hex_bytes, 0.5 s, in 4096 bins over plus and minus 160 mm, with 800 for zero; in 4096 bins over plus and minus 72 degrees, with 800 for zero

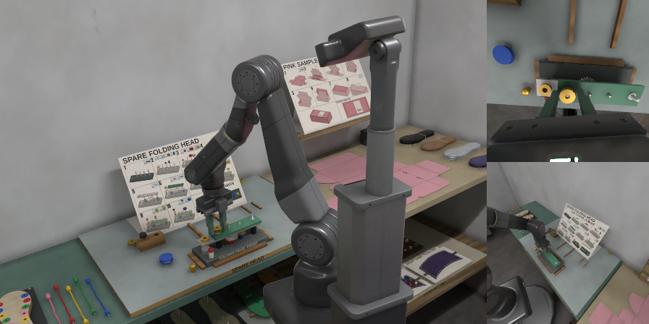R -137 789 1327, 0 100 0, 74 0 68, 38. Base. Camera 1699, -3 39 92, 100 7 0

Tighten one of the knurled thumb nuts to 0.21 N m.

805801801802809166A81800800800
